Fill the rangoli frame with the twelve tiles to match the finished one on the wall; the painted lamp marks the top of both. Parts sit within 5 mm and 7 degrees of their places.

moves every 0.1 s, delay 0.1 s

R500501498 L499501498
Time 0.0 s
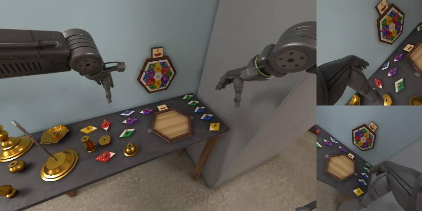C539 R557561339500600500478500598080t513490603i518589604m503590605r489590602l476588586e612515258 L454564350500600500523500403081t513510603i518411604m503410605r489410602l476412586e403512272

R499500498 B504500505
B515501519
B529502536
B539503548
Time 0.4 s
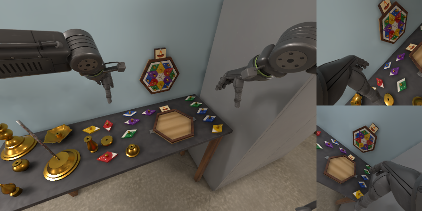C539 R556560340500600500478500597080t513490603i518589604m503590605r489590602l476588586e612515258 L454564351499600501523501403081t513510603i518411604m503410605r489410602l476412586e403513274

B543504553
B540504549
L500497494 B530503537
B515501519
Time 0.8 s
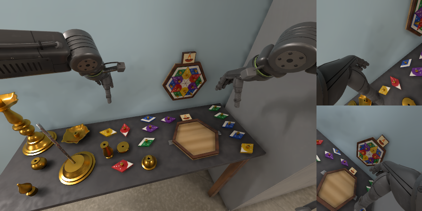C540 R557561339500600499478501597080t513490603i518589604m503590605r489590602l476588586e614514254 L454565350500600499523499403081t513510603i518411604m503410605r489410602l476412586e404512270

hold
hold
hold
hold
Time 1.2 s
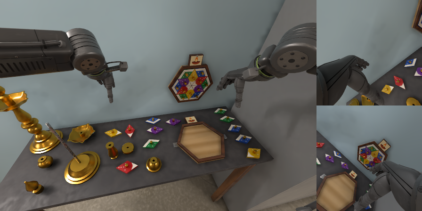C539 R558561340500600500478500597080t513490603i518589604m503590605r489590602l476588586e613516260 L455564351500600500523500403081t513510603i518411604m503410605r489410602l476412586e404512274

hold
hold
hold
hold
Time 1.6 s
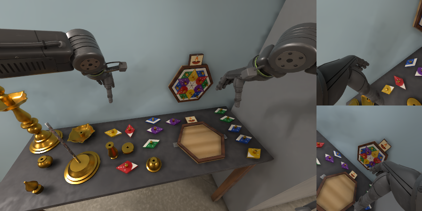C539 R557561340500600500478500597080t513490603i518589604m503590605r489590602l476588586e613515260 L455565351500600500523500403081t513510603i518411604m503410605r489410602l476412586e405513274

hold
hold
hold
hold
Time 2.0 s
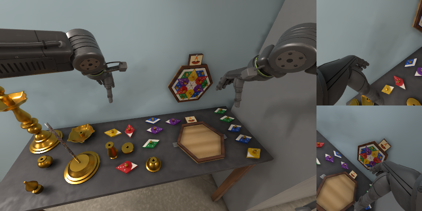C539 R557561340500600500478500597080t513490603i518589604m503590605r489590602l476588586e613515260 L455565351500600500523500403081t513510603i518411604m503410605r489410602l476412586e405513274

Ri501500500r500487501l500496502
Ri502500500m501500500r500463494l502476506
Rm502500500r502447471l505451493
Rr502459456l506450469
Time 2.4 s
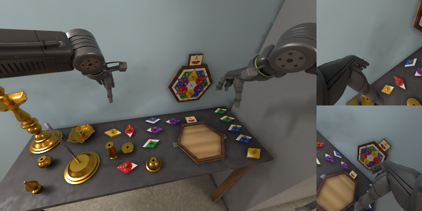C539 R557561340500600500478500597080t513490603i519589604m504590605r489564601l477573591e613515260 L455565351500600500523500403081t513510603i518411604m503410605r489410602l476412586e405513274

Rr502483463l504472462
Rr501497483l501493471
hold
Rt500501500i500496501m500498500r500499496l500500495
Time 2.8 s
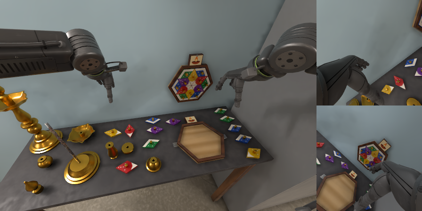C539 R557561340500600500478500597080t513489603i520589604m505590605r492534559l482533553e613515260 L455565351500600500523500403081t513510603i518411604m503410605r489410602l476412586e405513274

Rt500507501i500490501m500493500r500500496 L496494494
Rt500512501i500486501m500488500 L491486489
Rt500515501i500488500m500488500 L481472477
Rt500513500i500489500m500488500 L471461466e482483467
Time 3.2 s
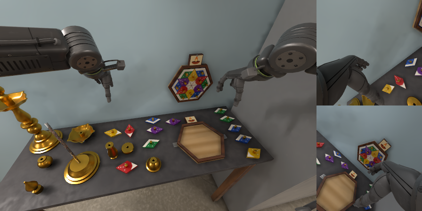C539 R557561340500600500478500597068t513498604i520577606m505581605r492534555l482533550e613515260 L453562350500600500523500403081t513510603i518411604m503410605r489410602l476412586e404512273

Rt500512500i500489500m500488500 L464462457e476482457
Rt500514500i500489500m500488500 L460471453500501500500e473488454
Rt500513500i500488500m500488500 L466483459
Rt500510500i500494500m500489500 L474493469
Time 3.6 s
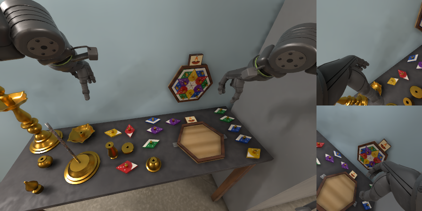C539 R557561340500600500478500597037t513514605i520563606m505566605r492534555l482533550e613515260 L443551337500600501522501403081t513510603i518411604m503410605r489410602l476412586e395507260

Rt500503500i500495500m500495500 L484498481
Ri500499500
Rt500506499i500495499m500497499
Rt500501500i500499500m500499500
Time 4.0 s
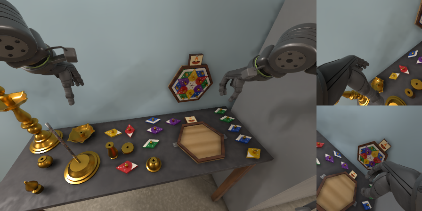C539 R558561340500600500478500597025t513520605i520557606m505559605r492534555l482533550e613515260 L438550332500600500522500402081t513510603i518411604m503410605r489410602l476412586e389509251

Rt500505499i500497499m500497499
Rt500499500i500501500m500500501
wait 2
R499500497 L498500497
R499499496m500500499
hold
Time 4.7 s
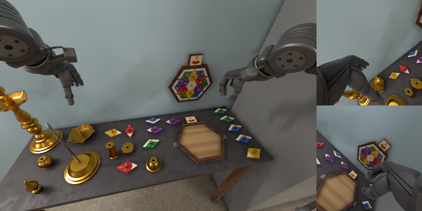C539 R557561340500600500478500597021t513523604i520556605m505557606r492534555l482533550e613515260 L438550331500600500522500402081t513510603i518411604m503410605r489410602l476412586e389509251

hold
hold
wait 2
R502500499
R508501501501501500500
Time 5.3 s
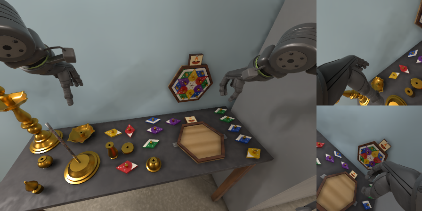C539 R557561340500600500478500597021t513522604i520556605m505557605r492534555l482533550e613515260 L437550331500600500522500402081t513510603i518411604m503410605r489410602l476412586e389509251

R516501503501502500500e504506497
R525502504502504501500e506508492
R534504505502504501500e507510488
R542507505503505501500
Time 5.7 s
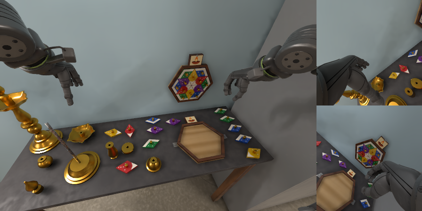C539 R563561341499600501480499598021t513522604i520556605m505557605r492534555l482533550e615517258 L437550331500600500522500402081t513510603i518411604m503410605r489410602l476412586e389509251

R548511505503505501500
R553517504502506502500e513525485
R555523503502505502500e513530488
R555530502501505502500e514535489
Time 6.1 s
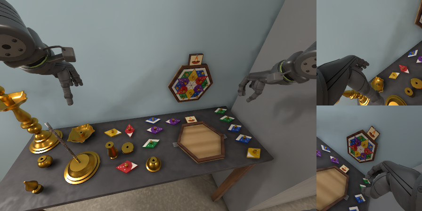C539 R578565343497600504486496599021t513522604i520556605m505557605r492534555l482533550e618522251 L437550331500600500522500402081t513510603i518411604m503410605r489410602l476412586e389509251

R553537501501503502500e513538491
R548543501e512541495
R542549500500500501500e510543498
R535553500499498501500e508543503
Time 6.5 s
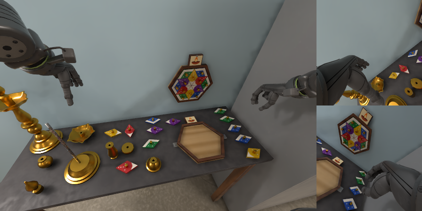C539 R595577344494600505489494599021t513522604i520556605m505557605r492534555l482533550e622533246 L437550331500600500522500402081t513510603i518411604m503410605r489410602l476412586e389509251

R528556501499496500500e506541507
R520556502498495499500e505540510
R513555502498494498500e503535514
R508552502498493497500e501531515 Le503499506
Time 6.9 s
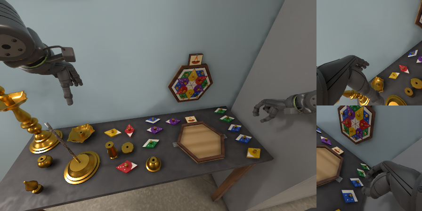C539 R605595345492600504485495599021t513522604i520556605m505557605r492534555l482533550e624545245 L437550331500600500522500402081t513510603i518411604m503410605r489410602l476412586e389509251

R504548502498492496500e500526516 Le504499507
R501542503499492496500e499522517 Le504498507
R500536502499492496500e498519517
R499530502499493496500e498515515
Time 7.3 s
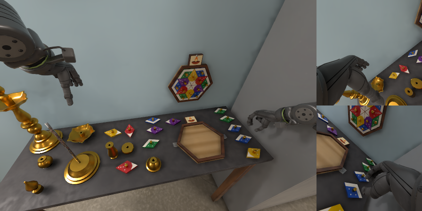C539 R606610346496600501477498597021t513522604i520556605m505557605r492534555l482533550e624555249 L437550331500600500522500402081t513510603i518411604m503410605r489410602l476412586e389509251

R498523501499494497500e498511515
R498517500500496497500e499505511
R498511500500497498500e499502509
R499506499
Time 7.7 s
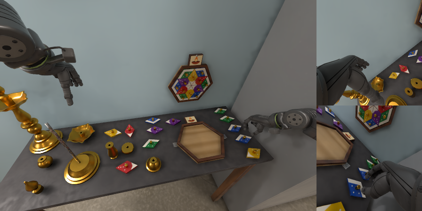C539 R606618347499600500470500596021t513522604i520556605m505557605r492534555l482533550e624559251 L437550331500600500522500402081t513510603i518411604m503410605r489410602l476412586e389509251

hold
hold
hold
R499505498t500501500i500499500m500499500
R499512498i501500500m500500501
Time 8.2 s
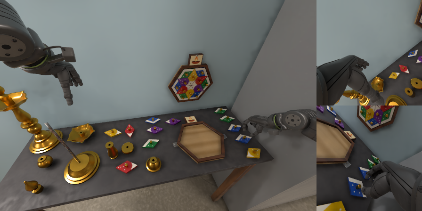C539 R606619347500600500469500595021t513522604i520556605m505557605r492534555l482533550e624559252 L437550331500600500522500402081t513510603i518411604m503410605r489410602l476412586e389509251

R499520497t500504500i500499500m500499500r500500499l501501499
R498525497i500496500m500496500r500501500l501500500
R498524497t500504500m500495500r500500501
R499519498t500503500i500496500m500495500r500500501l500500501
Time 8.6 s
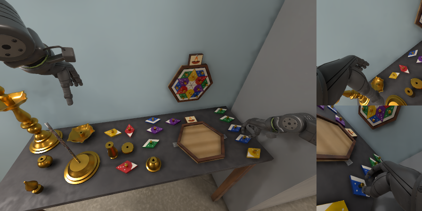C539 R606624347500600500469500595017t513525604i520555605m505556605r492534555l482533549e624559253 L437550331500600500522500402081t513510603i518411604m503410605r489410602l476412586e389509251

R499511498t500503500i500496500m500495500
Rt500503500i500496500m500495500
Rt500503500i500495500m500495500
Rt499500500i500495500m500497500
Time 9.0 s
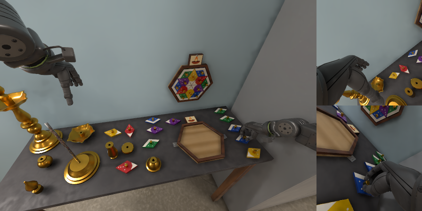C539 R606629347500600500469500595008t513529604i520550605m505549605r492534556l482533550e624559255 L437550331500600500522500402081t513510603i518411604m503410605r489410602l476412586e389509251

Rt500503499i500499499m500498499r500500499
Rt500505498r500500498l500500498
Rt501507498i499499499m500497498r500500497
Ri499497500m500497499l500500498
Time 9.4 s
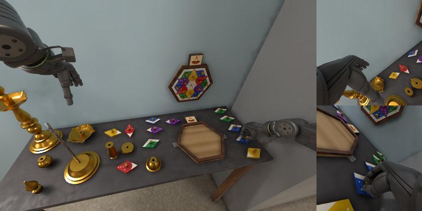C539 R606629347500600500469500595006t513529604i520548605m505548605r492534555l482533550e624559255 L437550331500600500522500402081t513510603i518411604m503410605r489410602l476412586e389509251

Rt500505499r500500498l500500498
Rr500501498
R498499499
hold
hold
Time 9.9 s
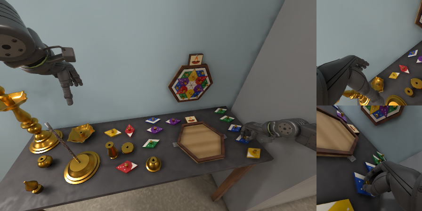C539 R606629347500600500469500595006t513529604i520548606m505548606r492535552l482533547e624559255 L437550331500600500522500402081t513510603i518411604m503410605r489410602l476412586e389509251

hold
R497491499
R494481500500501500500
R484468504500504500500
R471461509500508500500
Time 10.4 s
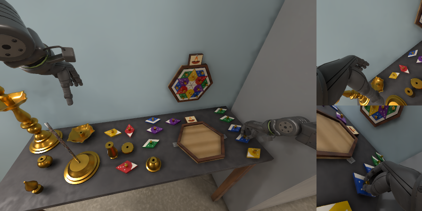C539 R605626347500600500470500595006t513529604i520548606m505548606r492535551l482533547e624559254 L437550331500600500522500402081t513510603i518411604m503410605r489410602l476412586e389509251

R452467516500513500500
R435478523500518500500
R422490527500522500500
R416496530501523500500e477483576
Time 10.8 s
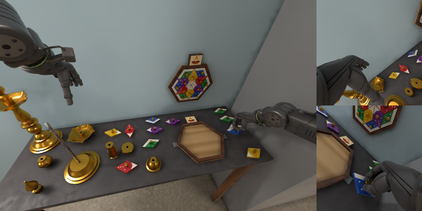C539 R591617353500600499484501599006t513529604i520548606m505548606r492535551l482533547e623557259 L437550331500600500522500402081t513510603i518411604m503410605r489410602l476412586e389509251

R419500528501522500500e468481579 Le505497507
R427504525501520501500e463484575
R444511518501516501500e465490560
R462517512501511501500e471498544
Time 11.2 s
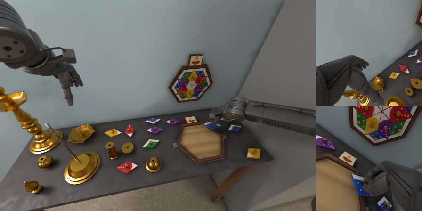C539 R566617362500600499508501600002t513531604i520547606m505546605r492535551l482533547e615552282 L437550331500600500522500402081t513510603i518411604m503410605r489410602l476412586e389509251

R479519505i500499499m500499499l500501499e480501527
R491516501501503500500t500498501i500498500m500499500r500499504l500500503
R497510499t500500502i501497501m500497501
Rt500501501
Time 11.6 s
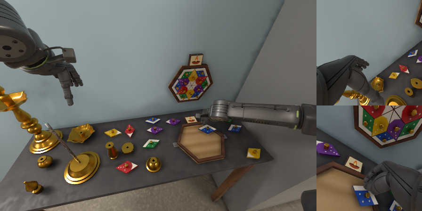C539 R559623365500600500515500599000t513533604i520545605m505544604r492534553l482533548e608551293 L437550331500600500522500402081t513510603i518411604m503410605r489410602l476412586e389508251

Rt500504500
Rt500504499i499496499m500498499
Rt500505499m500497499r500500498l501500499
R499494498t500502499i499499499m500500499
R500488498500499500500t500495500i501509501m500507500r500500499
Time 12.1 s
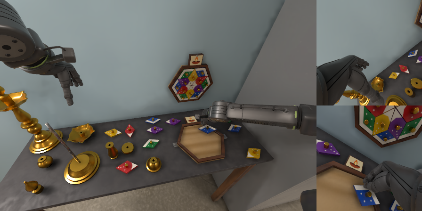C539 R559624365500600500515500599000t513535605i520542605m505542605r492534555l482533550e608551293 L437550331500600500522500402081t513510603i518411604m503410605r489410602l476412586e389509251

R502480496500495500500t500489500i500513501m500513500r500500501l500500501 L500500499
R506475493500489500500t500488500i501515501m500513500
R511478490500482500500i500510499 L501499499
R514485488500478500500t500496500i500505499
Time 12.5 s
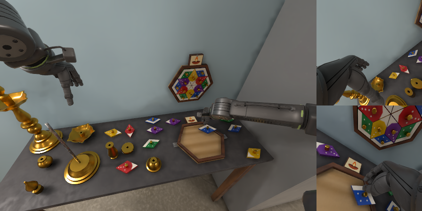C539 R559619364500600500511500599013t513526605i520551607m505553605r492534555l482533550e610550291 L438550331500600500522500402081t513510603i518411604m503410605r489410602l476412586e389509251

R512493488500480500500
R508498491500486500500
R504500495500492500500
R501501497
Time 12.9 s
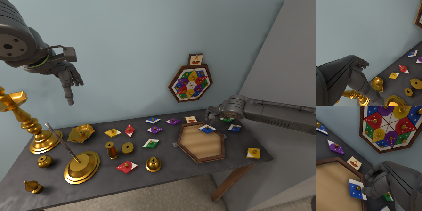C539 R563615361500600500489500599022t513522605i520556606m505557605r492534555l482533550e615551283 L438550331500600500522500402081t513510603i518411604m503410605r489410602l476412586e389508251

hold
R500501498
hold
hold
R499500499
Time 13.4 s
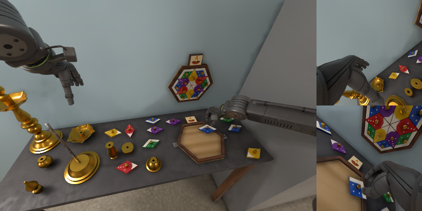C539 R564616360500600500486500599022t513522605i520556606m505557605r492534555l482533550e616551281 L438550331500600500522500402081t513510603i518411604m503410605r489410602l476412586e389508251

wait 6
R500500498
hold
hold
hold
R499506498t500504500i500496500m500497500
R498512497t500505499i500497499m500499500
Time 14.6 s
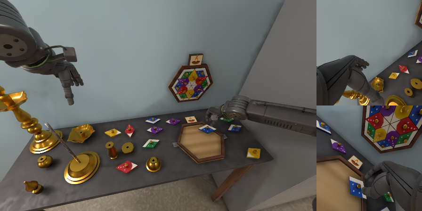C539 R564616360500600500486500599022t513522605i520556606m505556605r492534555l482533550e616551281 L438550331500600500522500402081t513510603i518411604m503410605r489410602l476412586e389508251

R498521497t500506499i500496499m500498500r500500498l500500498
R498525497t500504500i500496500m500496500r500500501l500500501
R498524498i500496500l500500501
R499519498t500503500i500496500m500495500
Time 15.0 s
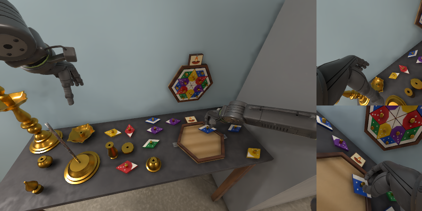C539 R564622360500600500486500599011t513528604i520551605m505553605r492534555l482533550e615552283 L438550331500600500522500402081t513510603i518411604m503410605r489410602l476412586e389508251

R499512498t500504500i500495500m500495500
Rt500499500i499500500m500495500
Rt500501500i499499500m500499500
Rt501505498i499498499m500499499r500500498l500500499
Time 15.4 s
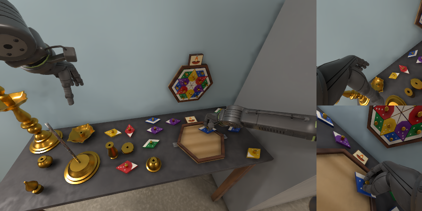C539 R564626360500600500486500599008t513528605i520549606m505548605r492534556l482533550e614553284 L438550331500600500522500402081t513510603i518411604m503410605r489410602l476412586e389508251

Rm500501499l500500498
Rr500500497
Rt500504499l500500498
Rm500499500r500500498l500500498
R499496499
R499490499
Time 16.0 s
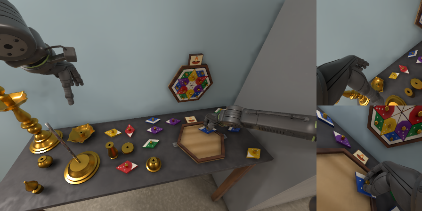C539 R564627360500600500486500599007t513529604i520549605m505549604r492534553l482533548e614553284 L438550331500600500522500402081t513510603i518411604m503410605r489410602l476412586e389508251

R497481501500502500500r499501499l500501499
R495472503500505500500e496491504
R491473507500508500500
R487482510500511500500
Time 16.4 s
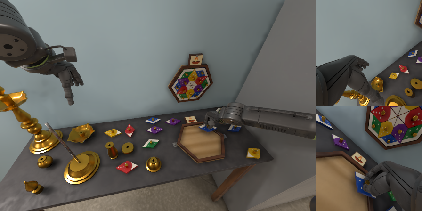C539 R563622360500600500488500599007t512530604i520549606m505549605r491534551l482534546e614553284 L438550331500600500522500402081t513510603i518411604m503410605r489410602l476412586e389508251

R487498510500511500500 L499501499
R489512509500509500500
R493518505500506500500
R496517502
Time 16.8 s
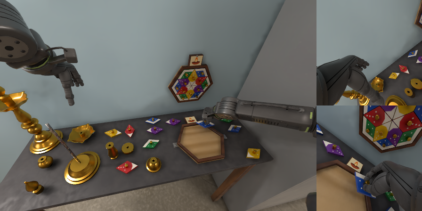C539 R560620364500600500500500600007t512530604i520549606m505549605r491534551l482534546e611551289 L438550331500600500522500402081t513510603i518411604m503410605r489410602l476412586e389509251

R498512499
hold
hold
hold
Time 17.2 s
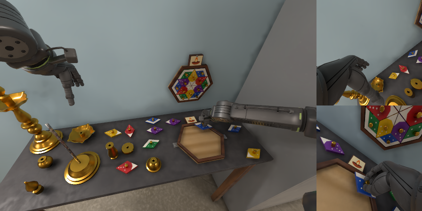C539 R559624364500600500502500600007t512530604i520549606m505549605r491534551l482534546e610552291 L438550331500600500522500402081t513510603i518411604m503410605r489410602l476412586e389508251

hold
R500499499499500503500
R500499499497500506500
R501499499496500508500
R501500499496500509500
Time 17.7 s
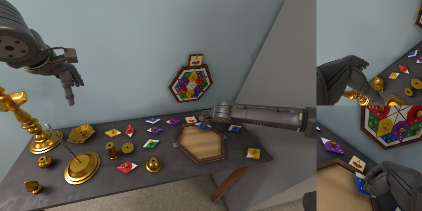C539 R559625364497600499502501600007t512530604i520549606m505549605r491534551l482534546e610552291 L438550331500600500522500402081t513510603i518411604m503410605r489410602l476412586e389509251

hold
hold
R500499499499500501500
hold
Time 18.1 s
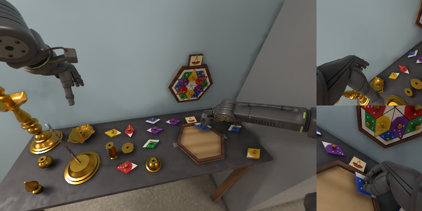C539 R559625365489599495502505600007t512530604i520549606m505549605r491534551l482534546e611552290 L438550331500600500522500402081t513510603i518411604m503410605r489410602l476412586e389509251

R499499499
hold
hold
R499501498500501500500
R499502498500502500500
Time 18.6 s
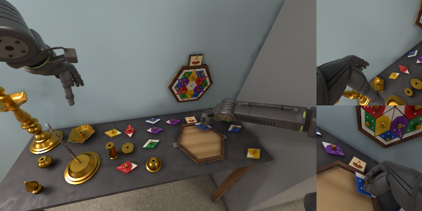C539 R559625365489599494502506600007t512530604i520549606m505549605r491534551l482534546e611552290 L438550331500600500522500402081t513510603i518411604m503410605r489410602l476412586e389509251

R499504499500503500500
R499505500
R500506500
R500506500
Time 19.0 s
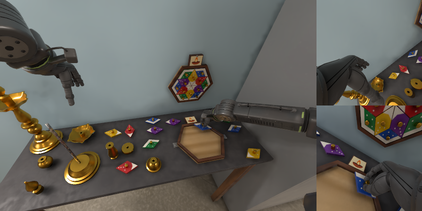C539 R559626365489599495504506600007t512530604i520549606m505549605r491534551l482534546e610553290 L438550331500600500522500402081t513510603i518411604m503410605r489410602l476412586e389509251

R500505500t500502499i500498499m500499500
R499504500t501500500i500499500m500499500
Rt500499500i500501500m500501500
Rt500498500i500502500m500502500
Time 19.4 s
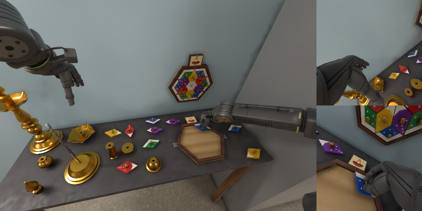C539 R559628365489599495505506600007t512529604i520549605m505549605r491534551l482534546e610553291 L438550331500600500522500402081t513510603i518411604m503410605r489410602l476412586e389509251

Rt500498500i500503500m500503500
Rt500497500i500504500m500504500
Rt500495500i500506500m500505500r500500502l500500501
Rm500505500l501499502
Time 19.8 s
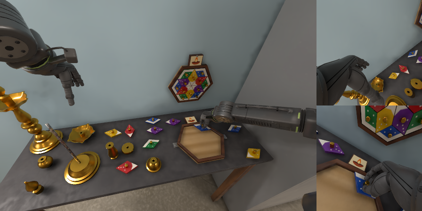C539 R559628365489599495505506600013t512526604i520552606m505552605r491534551l482534546e610553291 L438550331500600500522500402081t513510603i518411604m503410605r489410602l476412586e389509251

Rl501499502
R500495498r500500502l501499502
R502486498
R510475498500499500500l500500502
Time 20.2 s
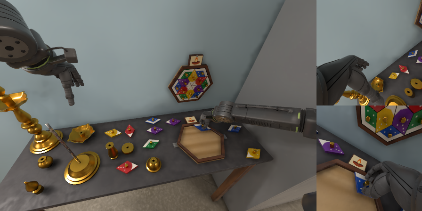C539 R559628365489599495505506600021t512522604i520557605m505556605r491534553l482533548e610553291 L438550331500600500522500402081t513510603i518411604m503410605r489410602l476412586e389509251

R523465498501498499500r500500501l500500501
R543467497502497497500
R563476497503496495500
R577488496504495493500 L499500499
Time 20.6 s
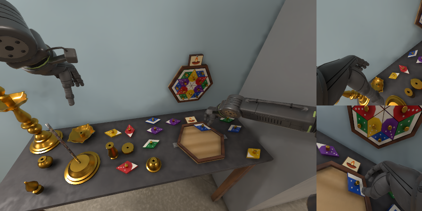C539 R565619365490599495503505600022t512522604i520557605m505557605r491534555l482533550e614552285 L438550331500600500522500402081t513510603i518411604m503410605r489410602l476412586e389508251

R584497496504495492500
R578503496503495493500
R565507497502496495500
R546509497502497497500
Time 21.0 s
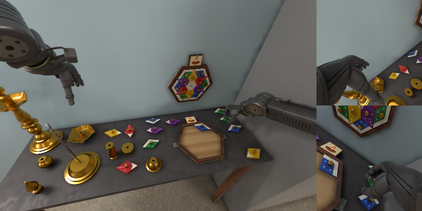C539 R591616365497600499498501600022t512522604i520557605m505557605r491534555l482533550e620554273 L438550332500600500522500402081t513510603i518411604m503410605r489410602l476412586e389509252

R527508498
R512506498
hold
hold
